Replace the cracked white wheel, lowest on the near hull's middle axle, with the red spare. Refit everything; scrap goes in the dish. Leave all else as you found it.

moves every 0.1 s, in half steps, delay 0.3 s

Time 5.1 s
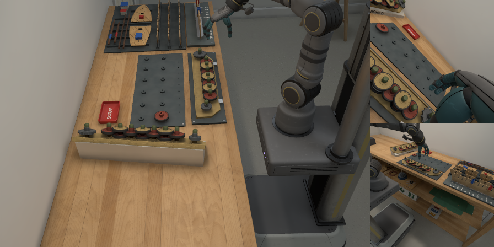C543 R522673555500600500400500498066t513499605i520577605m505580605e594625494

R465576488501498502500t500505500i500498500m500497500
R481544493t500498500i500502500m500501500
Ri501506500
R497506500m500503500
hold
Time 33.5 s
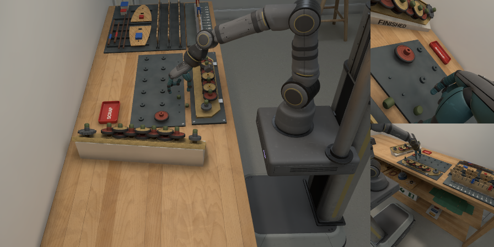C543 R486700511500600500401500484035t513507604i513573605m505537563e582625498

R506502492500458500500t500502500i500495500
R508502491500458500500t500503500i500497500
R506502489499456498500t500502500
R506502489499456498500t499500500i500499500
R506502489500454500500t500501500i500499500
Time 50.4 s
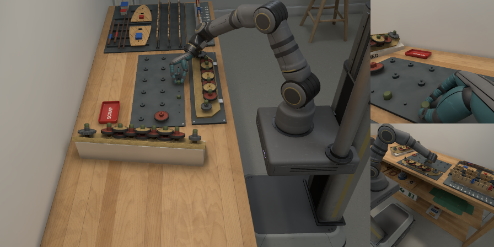C543 R485706533499574433400497498004t514527604i513549606m505538556e562637522

Rt500498500
Rt500498500i500502500
R499502498t499497500i500503500
Rt499494500i500508500m500500501
Rt498492500i499510499m500499503
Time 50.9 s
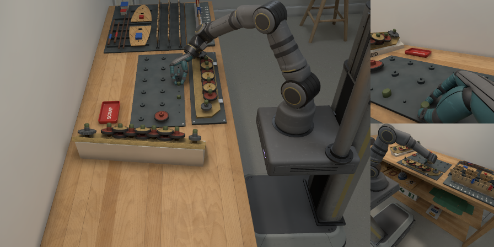C543 R485707534499574433400497498005t515526605i513550606m505538556e562637523

Rt497492500i499510499m500499504
Rt497493500i499506499m500499504
R500500500502500499500t496494500i499500500m500500504
R502498499510500499500t496494500i500497500
R500492497518500500500t496496500
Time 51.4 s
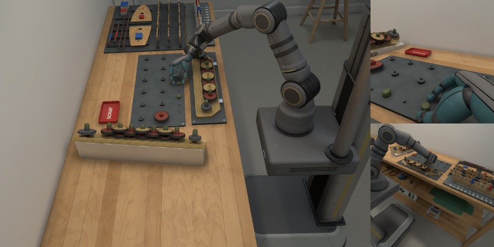C543 R484707533499574433400497498015t515520604i513560605m505537559e562637523

R499488496527500501500t500503500i500497500
R499484496531500499500t501506500
R500482494536500498500
R499480493538500499500t501503500
R499480493540500500500
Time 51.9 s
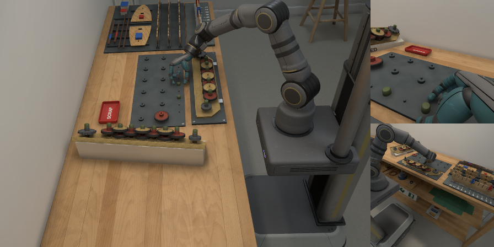C543 R484707533499580440400497497019t511515604i513558605m505537562e563635520

R498482494541500499500
R499482496541500499500
R499482496540500497500
R500482494538500499500
R499484493536500498500
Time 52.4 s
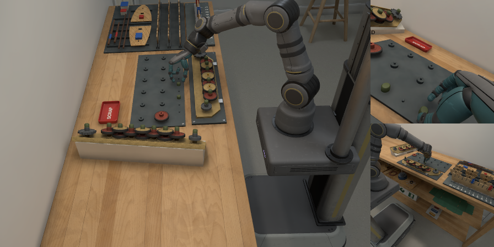C543 R485703533499593464400498497014t512521604i513558605m506537562e569630511

R498486494533500501500
R499488496528500499500
R499492498518500500500
R499494498510500499500
hold
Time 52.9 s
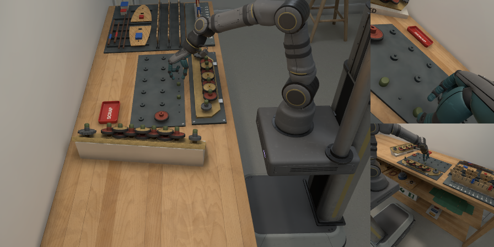C543 R484700532500600492400500497014t512521604i513558605m506537562e575627505

hold
hold
hold
Rt500497501i500505501m499500504
Rt500488502i501515502m499502518
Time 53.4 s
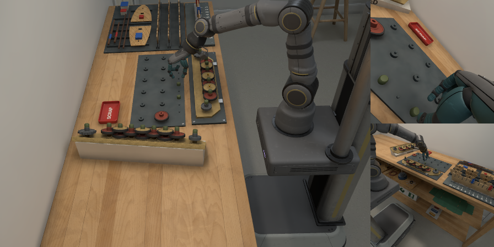C543 R484699532500600500400500497014t512521604i513558605m506537562e577626503

Rt500477501i504524501m498519536
Rt501473498i506523499m500546538
Rt501479497i505518497m500547526
Ri504510498m502537509
Rm501518501
Rm501508499
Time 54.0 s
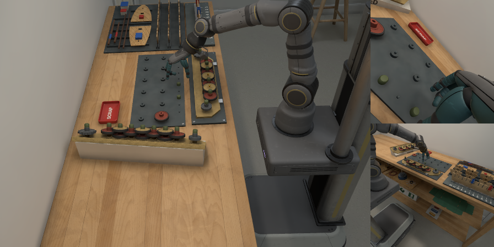C543 R484699532500600500400500497061t513498605i517582606m504562602e577626503

hold
R506496500t500509501i501496500m500496499
R521488500i501490500m500489500
R545478500i500489500m500487500
R575472501t499506500m500494500
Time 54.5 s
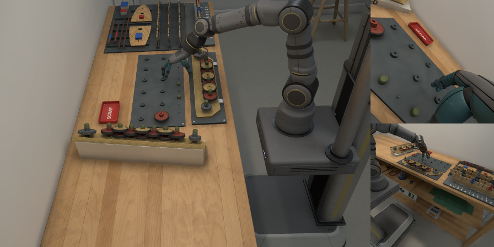C543 R484699532500600500400500497080t513490603i519587605m505589605e577626503

R599474502t499505500i500499499m500495500
R613482503t500504500m500498500
R608494502t500502500i501500500
R585510501i500499500
R555518500
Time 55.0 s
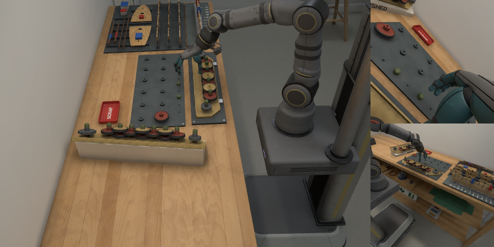C543 R498695533500600500400500497062t512502604i520576605m505577605e586625499

R527516501
hold
R501502502
hold
hold
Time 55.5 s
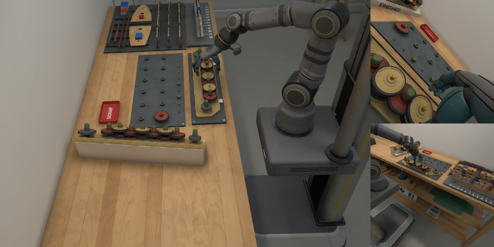C543 R513696533500600500400500497060t513503604i520575605m505576605e599625493

R498510501
R498520501
R500524500
R500518500
R500510500
hold
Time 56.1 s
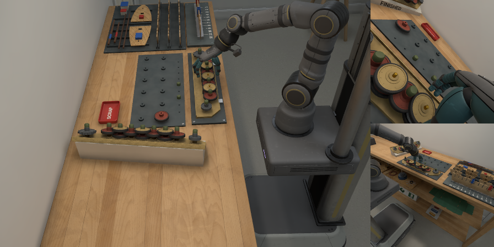C543 R513698533500600500400500497060t513503604i520575605m505576605e598625493

R498502501
Rt500503500i500497500m500497500
Rt500506500i500494500m500495500
Rm500495500
Rt500505500i500495500m500495500
Rt500505500i500495500m500495500
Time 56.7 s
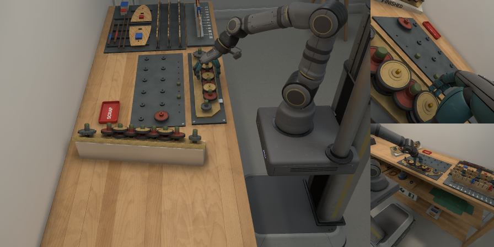C543 R513700533500600500400500497058t513504604i520574605m505575605e598625493

Rt500501500i500495500m500495500
Ri500499500m501500500
Rt500506500i500499500m500499500
Rt501511500i500497500m500497500
Rt501514499i499495500m500495499
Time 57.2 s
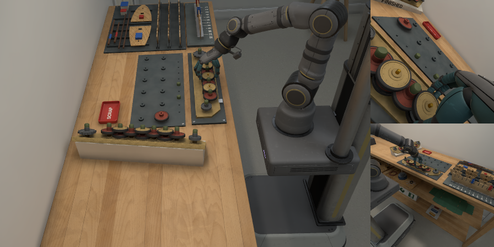C543 R513700533500600500400500497048t513508604i520568605m505568605e598625493

R498496501i499494500m500494499
R498480501t501513498i499492499m500493498
R496460501m500493499
R481440503
R463434509i500494499m500494499
R432452513
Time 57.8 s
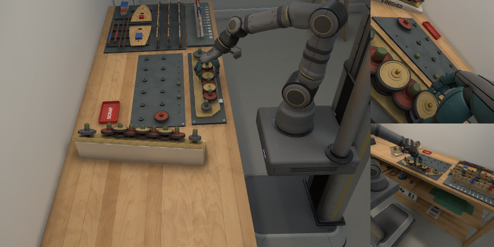C543 R513699533500600500400500497045t513510605i520568606m505568605e598625493

R407476517
R391504520
R386522521
R388536523
R389544522
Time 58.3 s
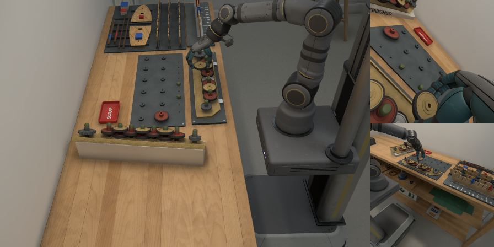C543 R503689535500600500400500497045t513510604i520568605m505568605e592625496

R396550521
R405554519
R425550514
R448544510
R473528505
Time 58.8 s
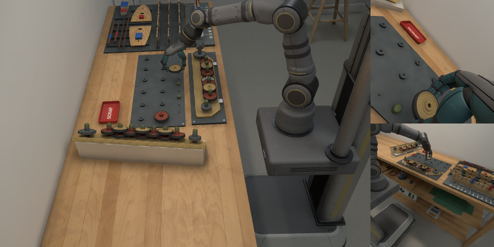C543 R480696539501600500400501496045t513510604i520568605m505568605e571628506

hold
hold
hold
R500502503
R500506503
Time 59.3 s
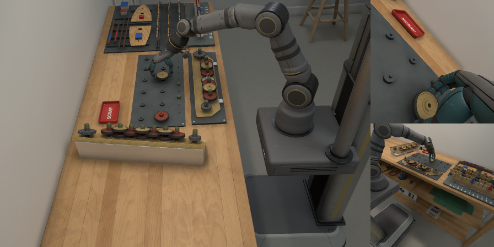C543 R469704541500600500400500497045t513510604i520568605m505568605e561633510

R500510503
R498512501
R500512500
R500510500t501510499i499495500m500496499
R500508500t500503500i500498500m500499500
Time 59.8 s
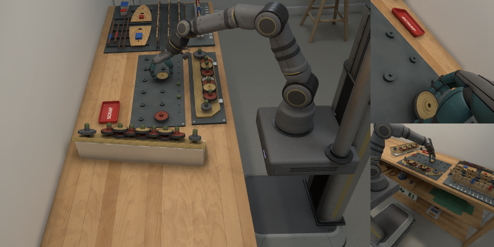C543 R469705541500600500400500497045t513510604i520568605m505568605e561633511

Rt500499500i500501500m500501500
Rt500499500i500501500m500501500
Rt500498500i500502500m500502500
Rt500498500i500503500m500502500
Rt500495500i500505500m500505500
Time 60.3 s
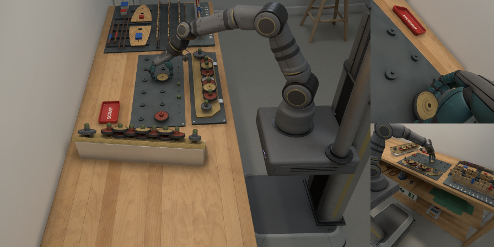C543 R469706541500600500400500497048t513508604i521569605m505569605e560634511

Rt500496500
hold
Rt500499500
R500496500
R500480500
R507462502t500504500i499497500m500497500
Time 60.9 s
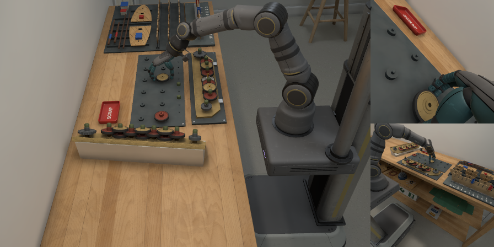C543 R469707541500600500400500497058t513504604i520574605m505574605e560634511

R533448508t500509500i499491500m500492500
R566444515t500513500i500488500m500488500
R595450521t500512500i500488500m500488500
R610458524t500507500i500496500
R617466526i500498500m500498500
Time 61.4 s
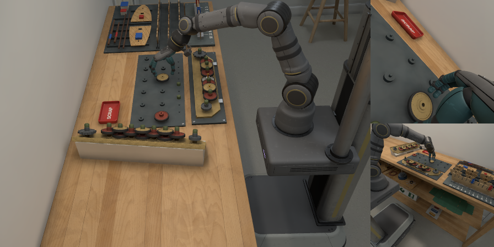C543 R474699542500600500400500497044t513511604i520567605m505568605e565631509

R620474526t500499500i500498500m500498500
R620482526t500503500i500496500m500497500
R614490525t500501500i500499500m500499500
R595500521t500507499i500497499m500497499
R568508515t500501500i500499500m500499500
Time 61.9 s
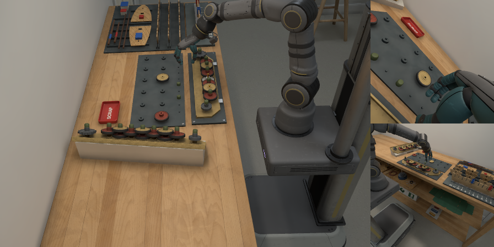C543 R498692548499600500400499497030t513517604i520560605m505560605e582625503

R538510510t500504500i500498500m500498500
Rt500500501m500500501
Rt500503500m500499500
Rt500499500m500501500
hold
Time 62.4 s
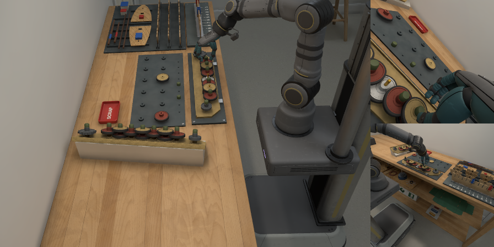C543 R512693551500600500400500497023t513521604i520557605m505557605e589625499

Rt500499500i500501500
R500506500
R500514500
R500520500m500499500
R500520500
R500516500
hold
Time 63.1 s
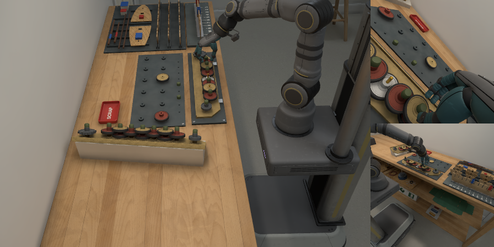C543 R513695551500600500400500497024t513521605i520558605m505558605e588625499

hold
hold
Rt500505500i500496500m500495500
hold
Rt500505500i500496500m500495500
Rt500505500i500495500m500495500
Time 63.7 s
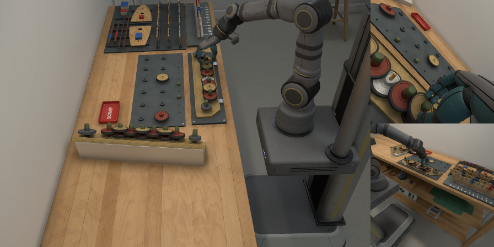C543 R513697551500600500400500497024t513521605i520558605m505557605e588625500

Rt500505500m500495500
Rt500505500i500495500m500495500
Rt499500500i500495500m500500499
Ri500495500m500500499
Rt500504499i500499500m500497499
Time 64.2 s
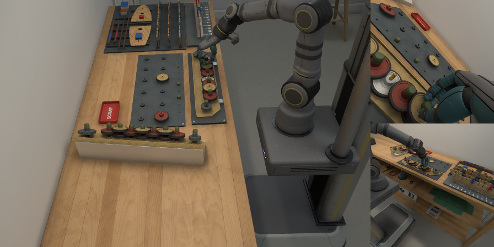C543 R513697551500600500400500497011t513527605i520552605m505551606e588625500

Rt501508498i499500499m500495499
Rm500496499
Ri499499499
hold
Rt500505499
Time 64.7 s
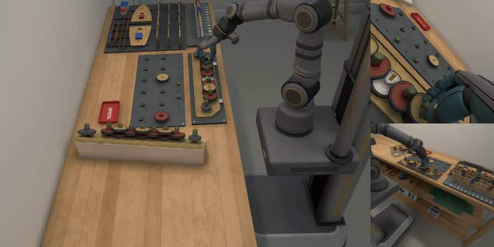C543 R513697551500600500400500497009t513528605i520549606m506550606e588625500

R497494500
R497486500
R487470500
R467450502
R437458504t500506498
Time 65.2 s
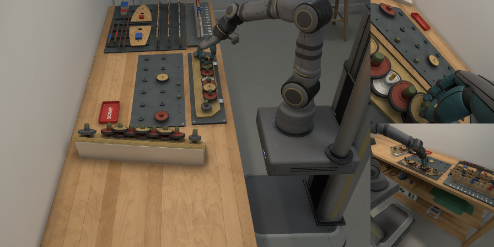C543 R513696551500600500400500497008t513529605i520550605m506550606e588625500

R409492505i500498499
R392536506
R389566506t500506498i500497499
R403574504t500507498m500496498
R428568502
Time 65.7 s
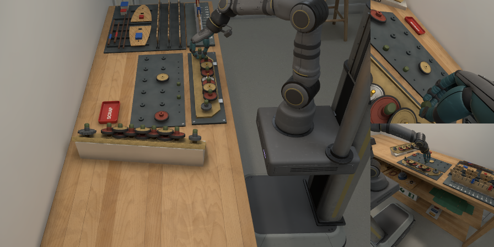C543 R501690552500600500400500497008t513529605i520550605m506550606e581626504

R453550501
R477528501
hold
hold
hold
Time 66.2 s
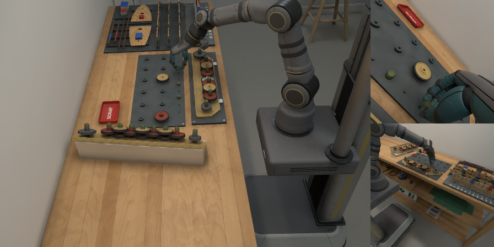C543 R485703552501600500400501496008t513529605i520550605m506549605e569630511

R501504502507500502500
R503508500514500504500
R502512499512500505500
R500512500
R500512500
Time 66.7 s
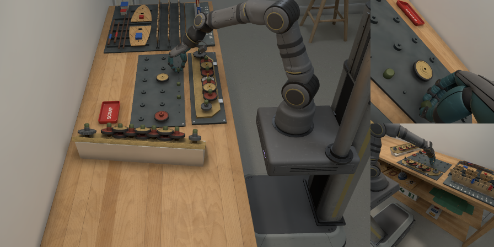C543 R484705552500600502400500497008t513529605i520550605m506549605e568630511

R500510500t501505499i499498500m499497499
R500508500t500502500i500499500m500499500
Rt500499500i500501500m500501500
Rt500498500
Rt500497500i500502500m500502500
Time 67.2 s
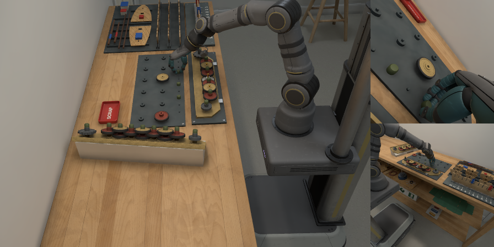C543 R484707552497600506400498497008t513529605i520550605m505550605e569630510

Rt500496500i500503500m500502500
Rt500492500i500506499m500506499
Rt500491500i500507499
Rt500491501i500506500m500503500
Rt500492501i500501501
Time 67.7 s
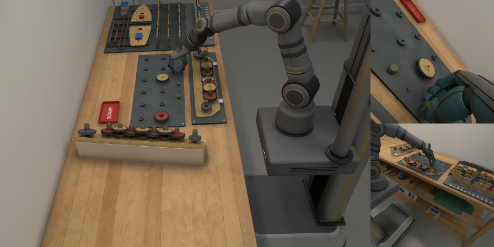C543 R484707552497600506400498497013t513528604i520553605m506553606e569630510

R501500502t500489501i500502501m500503500
R501486502t500482500i500507500m500509500
R506470500t500479500i500514500m500514500
R524450498t500485500i499517500m500516500
R550440497499500498500t500493500i499512500
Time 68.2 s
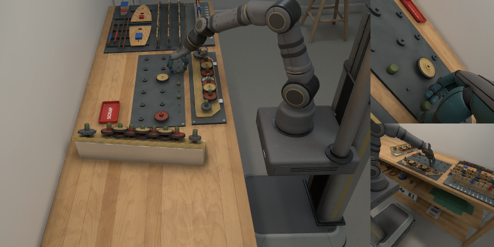C543 R484707552497600506400498497027t513519604i520559605m506558605e569630510

R578442496496500498500t500499500i500505500
R595452497493500498500i500501500
R604470495492500497500
R601486495492498497500
R581504496493500495500
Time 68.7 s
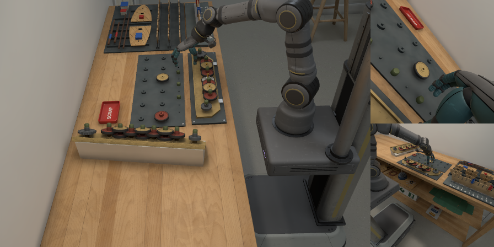C543 R494697552498600505400498497060t513503604i520576605m506575605e576627506

R556518497495500497500
R527518498
hold
hold
hold
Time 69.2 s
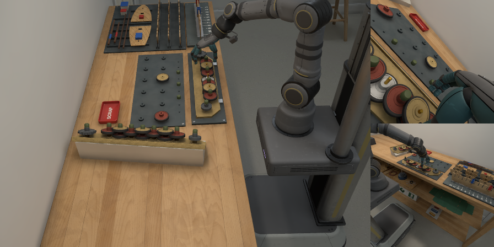C543 R512696551500600501400500497060t513503604i520576605m506575605e588625500

R498512501
R500520500
R500524500
R500520500
R498512501
hold
